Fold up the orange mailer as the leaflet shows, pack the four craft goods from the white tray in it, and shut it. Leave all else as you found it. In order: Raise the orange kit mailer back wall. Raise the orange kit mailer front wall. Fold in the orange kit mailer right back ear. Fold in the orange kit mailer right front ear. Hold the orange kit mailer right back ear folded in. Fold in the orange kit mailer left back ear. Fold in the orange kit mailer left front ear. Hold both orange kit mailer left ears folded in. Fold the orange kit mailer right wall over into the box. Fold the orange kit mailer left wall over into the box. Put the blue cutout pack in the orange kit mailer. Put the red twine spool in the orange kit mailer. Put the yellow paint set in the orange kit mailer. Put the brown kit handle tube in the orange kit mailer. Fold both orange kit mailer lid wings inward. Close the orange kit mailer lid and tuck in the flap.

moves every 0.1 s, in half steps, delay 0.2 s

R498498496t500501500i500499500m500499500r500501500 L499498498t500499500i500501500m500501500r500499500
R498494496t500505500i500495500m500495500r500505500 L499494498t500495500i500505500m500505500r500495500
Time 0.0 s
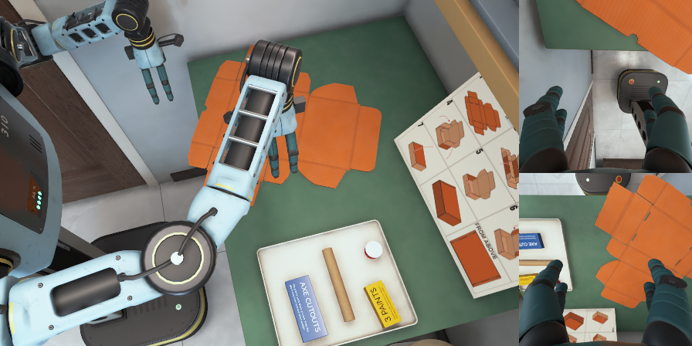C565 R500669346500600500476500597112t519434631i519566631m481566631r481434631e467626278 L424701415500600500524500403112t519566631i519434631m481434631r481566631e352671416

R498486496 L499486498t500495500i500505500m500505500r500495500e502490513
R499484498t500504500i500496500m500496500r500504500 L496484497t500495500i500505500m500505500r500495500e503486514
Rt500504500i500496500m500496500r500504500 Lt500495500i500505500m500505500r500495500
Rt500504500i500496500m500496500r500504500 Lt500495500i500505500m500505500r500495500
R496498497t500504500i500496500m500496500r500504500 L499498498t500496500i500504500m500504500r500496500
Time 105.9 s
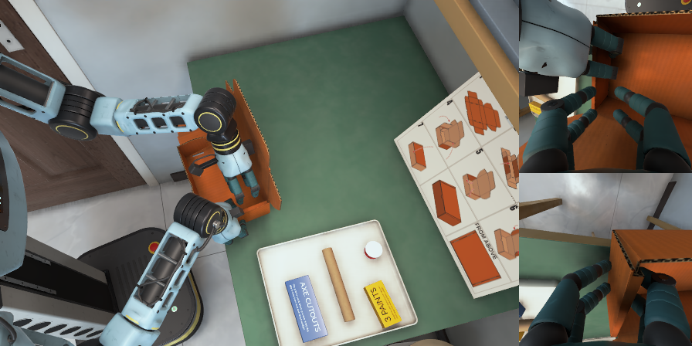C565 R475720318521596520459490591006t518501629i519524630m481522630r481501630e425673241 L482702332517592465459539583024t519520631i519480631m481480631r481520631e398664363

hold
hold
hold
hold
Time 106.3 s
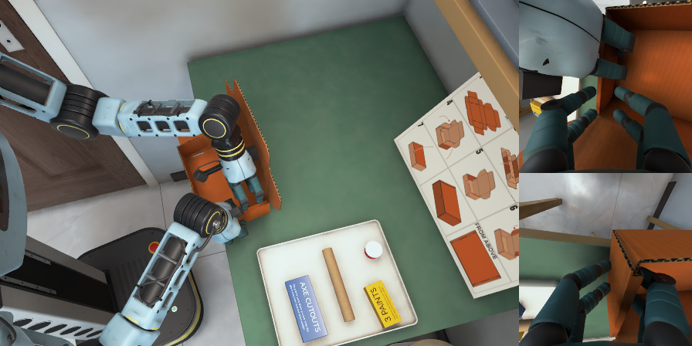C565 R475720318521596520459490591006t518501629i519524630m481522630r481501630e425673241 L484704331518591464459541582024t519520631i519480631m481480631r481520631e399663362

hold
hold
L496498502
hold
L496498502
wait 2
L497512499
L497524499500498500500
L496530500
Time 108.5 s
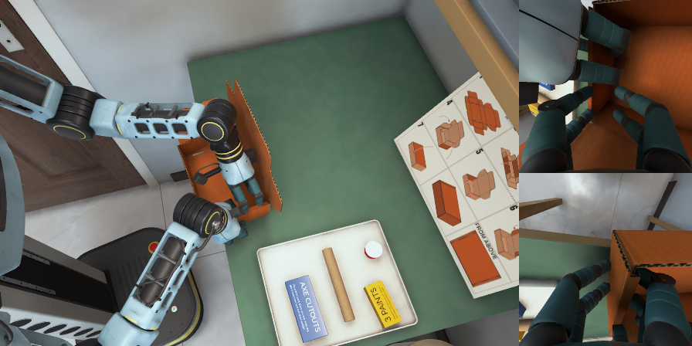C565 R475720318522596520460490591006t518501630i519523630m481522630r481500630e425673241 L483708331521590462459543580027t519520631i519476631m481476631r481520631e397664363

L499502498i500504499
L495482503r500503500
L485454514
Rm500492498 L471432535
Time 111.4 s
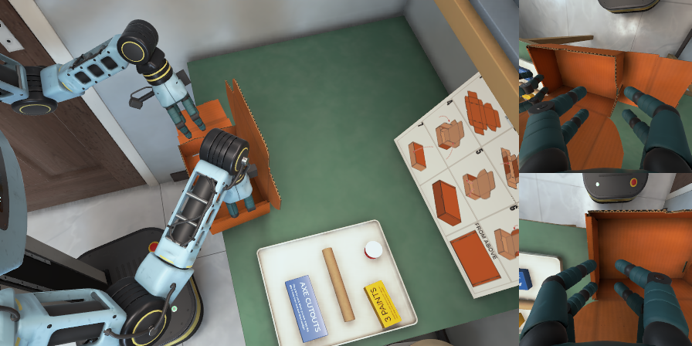C565 R478702328500600500463500593023t518481631i519520631m481520631r481480631e440666265 L450694375532591473465538585049t519533631i519467631m481467631r481533631e362673385

hold
hold
L498500496
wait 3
R499510498
R499522498
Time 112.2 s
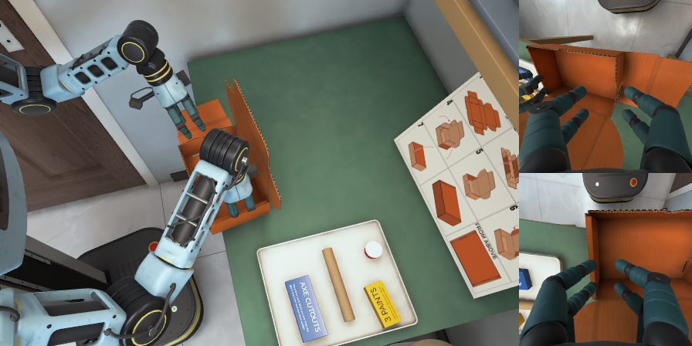C565 R478702329500600500463500593023t518481631i519520631m481520631r481480631e440666265 L450694375532591473464538585049t519533631i519467631m481467631r481533631e362673385

R499530498
R499532498
R499532498
R499538498t500499501
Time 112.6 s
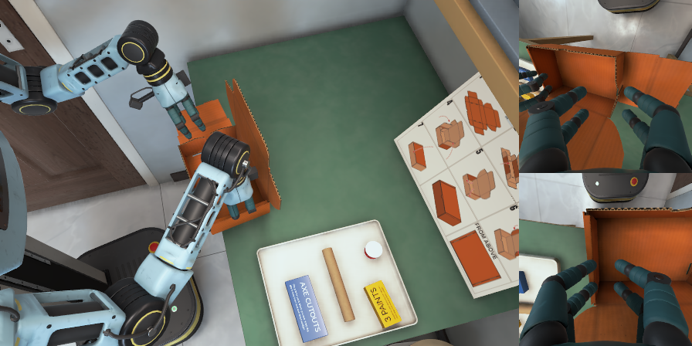C565 R478705329500600500463500593023t518481630i519520631m481520631r481481631e439666264 L450694375532591473465538585049t519533631i519467631m481467631r481533631e362673385

R497538499r500498501
Rt500497502r500497502
Rt500499501i500496499m500495498r500501500
Rt500503500i500490497m500489497r500507499
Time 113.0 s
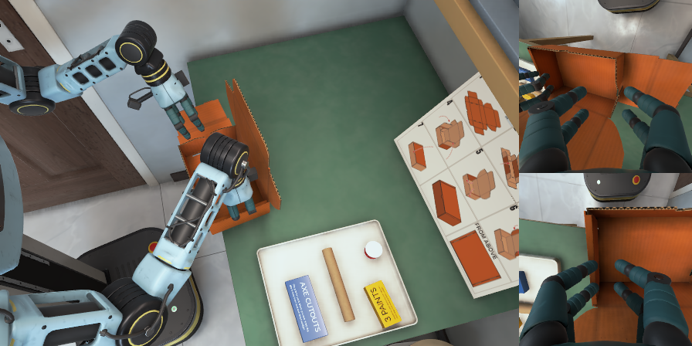C565 R478706328501600499463502593021t518482629i519520631m481520631r481483629e440666265 L449694374532591473465538585049t519533631i519467631m481467631r481533631e362673385

Rt500507498i500484494m500484494r500513496
Rt500507498i500485494m500485494r500515495
Rt500505500i500492497m500493497r500511497
Rt500493506i500513505m500514505r500489505
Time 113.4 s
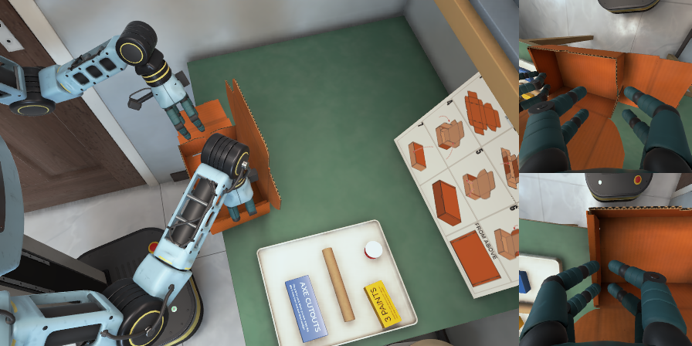C565 R478707327501600498463502593007t518486627i519509627m481508627r481488627e440666265 L450694374532591473465538586049t519533631i519467631m481467631r481533631e362673385

R498490505504502500500t500486506i500519506m500517505r500484505 L483510515498500496500
R495450503507502501500t500486504m500515504 L453528535496498488500e430502495
R493434513515500504500 L426548553495496482500e390500490
R489444532525500510500t500499499 L411562567495496480500e374492485
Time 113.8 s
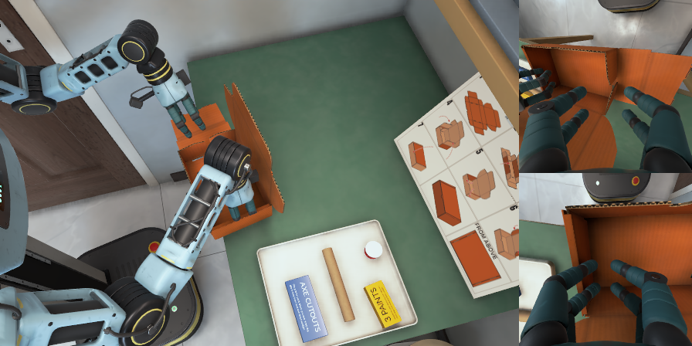C565 R478708329500600500463500593026t518477632i519520631m481520631r481480631e439667264 L448696377533590472465540585049t519533631i519467631m481467631r481533631e358674385

R487466549534500514500 L408566575494496479500e375482482
R485480559539500516500 L409568577494496479500e387476476
R486492561541500515500t500501500 L421572569495496480500e411478475
R485504559542500517500 L439576553495496485500e444486479
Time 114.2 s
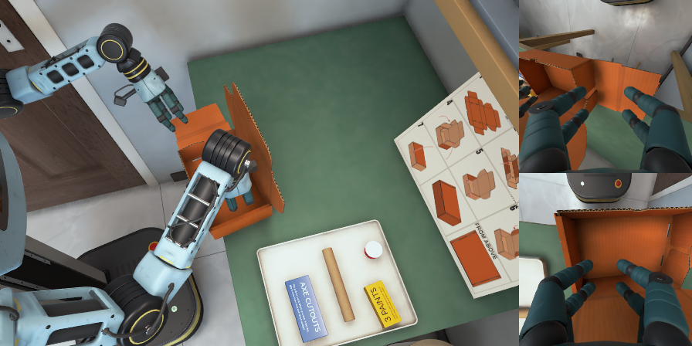C565 R476700336493598517464482592030t518476631i519523631m481523631r481477631e438667266 L434706389545584469469548582050t519533631i519467631m481467631r481533631e337672382

R487526549536500513500 L463580534496498491500e477496485
R490558534525500510500 L488582520496498496500
R496584518516500505500 L500568509496500497500
R498600505 L504542503
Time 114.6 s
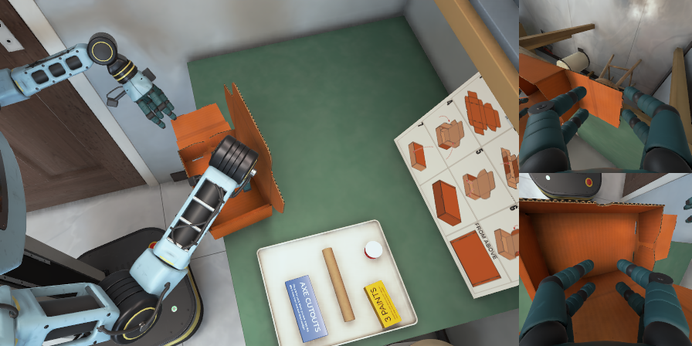C565 R474702345486593535466462586030t518477631i519523631m481523631r481477631e435668267 L426717396551579466471552580050t519533631i519467631m481467631r481533631e331670380

R497592499
R498572496
R498544496
R498522496
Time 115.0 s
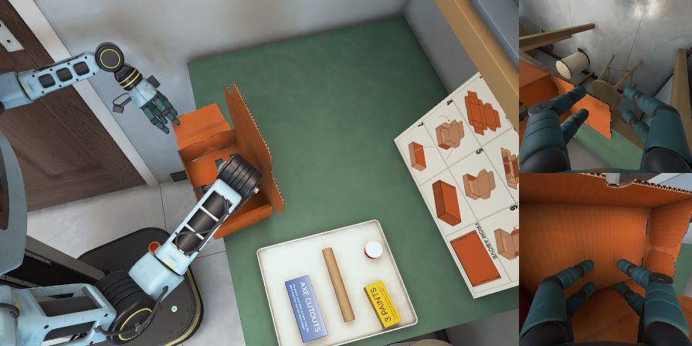C565 R473717347484590539467457584030t518477631i519523631m481523631r481477631e432669267 L427725397551578465472554579050t519533631i519467631m481467631r481533631e332671379

hold
Rt500498501
Rr500497501
R497508499t500497501
Rt500496502r500496502
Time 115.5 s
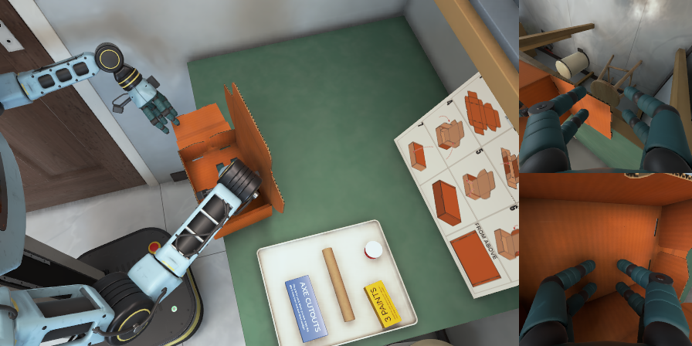C565 R473721347484591539467458584027t518479630i519523631m481523631r481479630e432670267 L427725397551578465472554580050t519533631i519467631m481467631r481533631e332671379

Rt500495502r500495502
L501500497
Rt500494501r500494501 L510500484
L520494470
Rt500494502r500493502 L526472467500500504500
Rr500493502 L525448470498498510500
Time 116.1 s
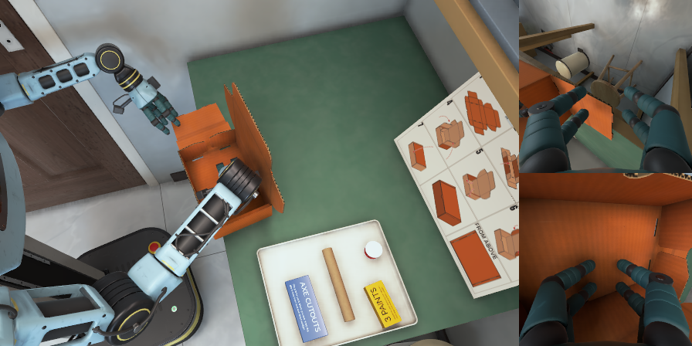C565 R473720347485591539467458584028t518479631i519523631m481523631r481479631e432670267 L428725396551578465472554580050t519533631i519467631m481467631r481533631e333671379

Rt501494502 L529428477499498516500
Rt501493502 L537418479498498519500e546508524
L547416478498498519500
Rr500493501 L555420477497500517500
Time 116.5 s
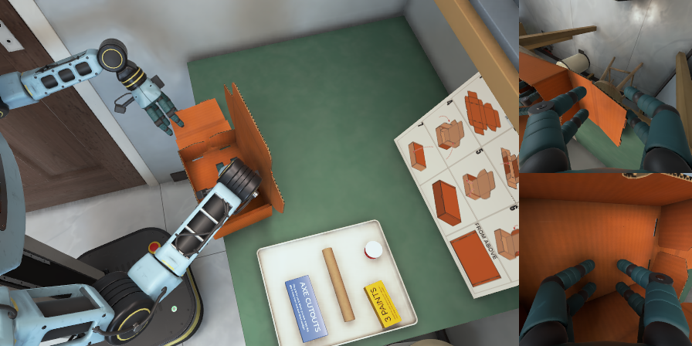C565 R473720347485591539467458584028t519478631i519523631m481523631r481478631e432670267 L433714391546582466467552579050t519533631i519467631m481467631r481534631e337672381

Rr500492501 L559426470499502516500r500498500
Rt500492501 L562432467500504513500
L562436460502508508500
L563442452502512504500r500498500
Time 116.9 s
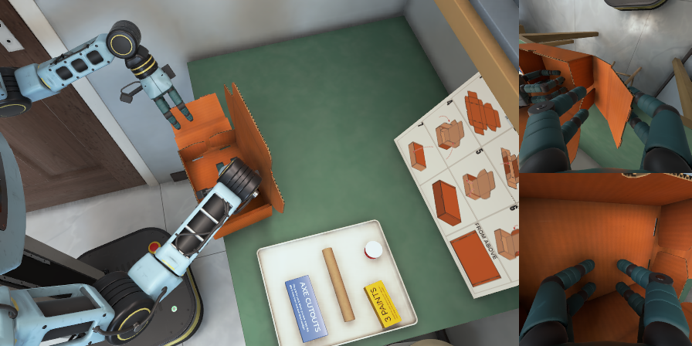C565 R473720347485591539467458584029t519478631i519523631m481523631r481478631e432670267 L441703387538586465462549579050t519533631i519467631m481467631r481534631e347673385

L560452441504514498500r500499500
L556462429504516496500e563500488
Rt500492502 L550474421506516495500e555502479
L545486417506514495500
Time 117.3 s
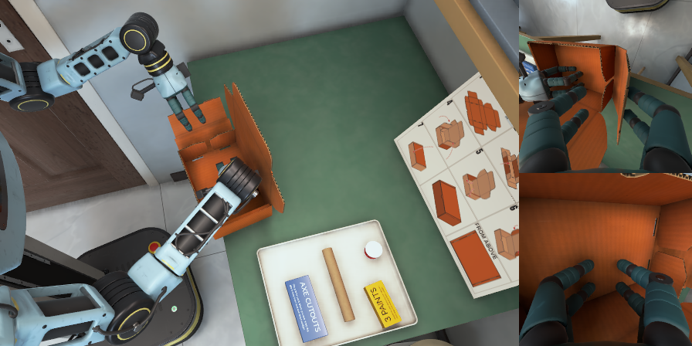C565 R473720347485591539467458584029t519477631i519523631m481523631r481477631e432670267 L451694379534587464466547582051t519534631i519467631m481467631r481533631e360673387

L540506415507510496500t499499500
L535524418508508498500
Rr500492502 L528542430509504500500
L521552444510500502500t500499500
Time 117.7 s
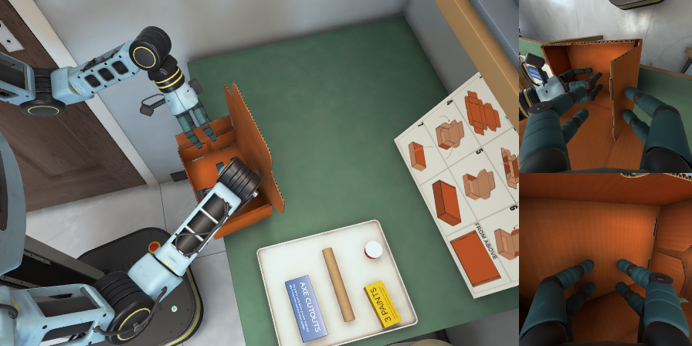C565 R473720347485591540467458584029t519477631i519523631m481523631r481477631e432670267 L459694364533588466474543586050t518533631i519467631m481467631r481533631e370673383

L513544464
hold
hold
Rt499492502 L499500498
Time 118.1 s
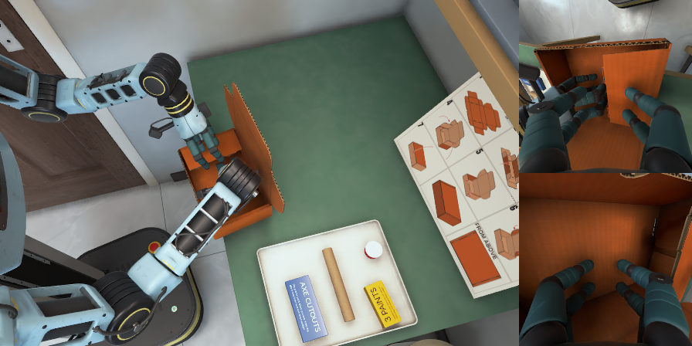C565 R473720347485591540467458584030t519477631i519523631m481523631r481477631e432670267 L462700357532590470474539588050t518533631i519467631m481467631r481533631e372674379

L490480512496502497500t501499500
L480458528494502496500
L471454553e480498523
Rr500492502 L465462573t500501501e476496528
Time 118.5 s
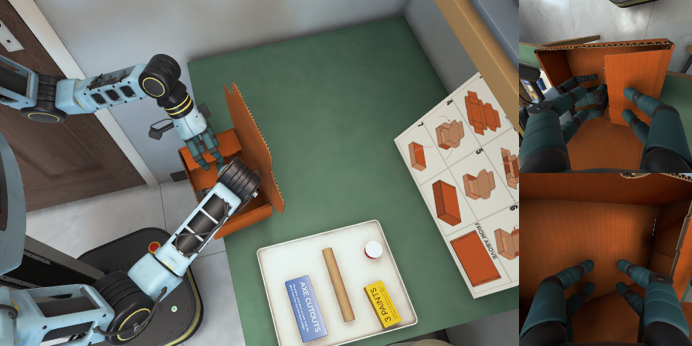C565 R473720347485590540467457584029t519477631i519523631m481523631r481477631e432670267 L461699357533589469475540588048t518532631i519467631m481467631r481533631e371674380

L463480586
Rt500491502 L462496593498500501500t500501500
L463508595
L463516590
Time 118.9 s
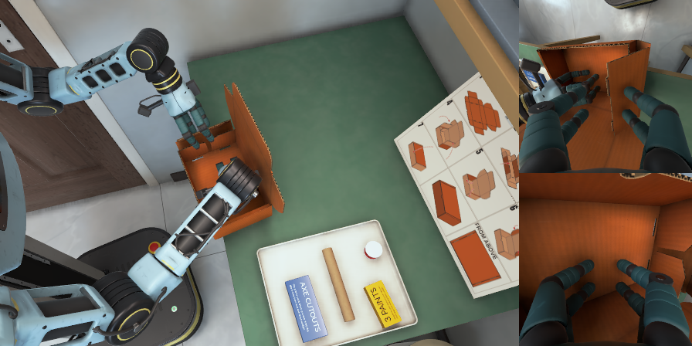C565 R473720347485591540467457584030t518477631i519523631m481523631r481477631e432670267 L455693371534588467475542587050t519533632i519467631m481467631r481533631e366673386

L473512563
L486508534
hold
hold
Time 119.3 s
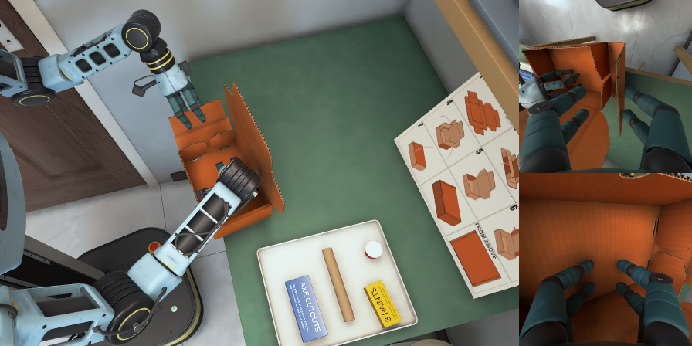C565 R473720347485591540467458584030t519477631i519523631m481523631r481477631e432670267 L450695383533588466475543587050t519533631i519467631m481467631r481533631e361672390

Rr500493502
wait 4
L503500496
hold
hold
hold
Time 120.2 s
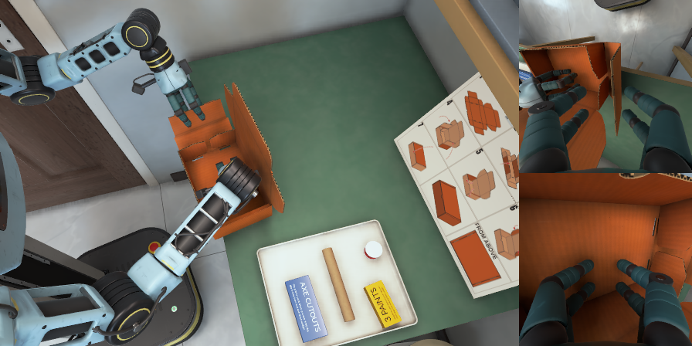C565 R473720347485591540467458584030t519477631i519523631m481523631r481477631e432670267 L450696384533588467475542587050t519533631i519467631m481467631r481533631e360671391

R498516496 L485480519505498502500
R498518496 L467466541508494503500
L455474561511492504500e470490520
L452500569509492504500e463492516
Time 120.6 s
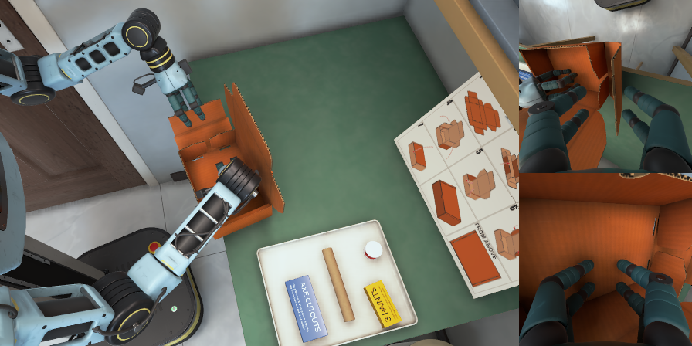C565 R473720347485591540467458584030t519477631i519523631m481523631r481477631e432670267 L450695384533589467475542587050t519533631i519467631m481467631r481533631e360671391

L469532558
L491552540501498502500
L509564522497500499500
Rt500490502r500492501 L519564506495502498500
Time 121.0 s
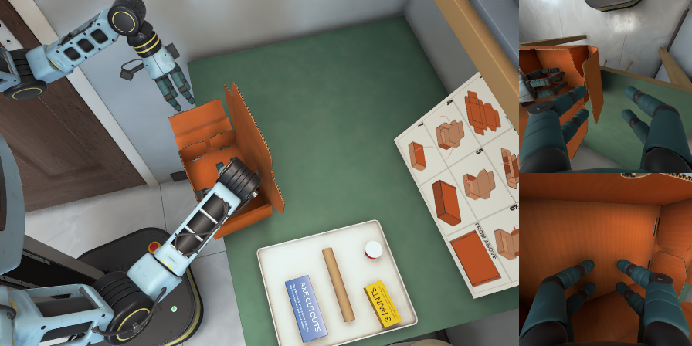C565 R473720347485591539467458584029t519478631i519523631m481523631r481477631e432670267 L442693395533591473470537588050t519533631i519467631m481467631r481533631e355670394

L524538481491502496500
L528508457488502495500
L532488439487502493500
Rt500489502 L533482432485504492500
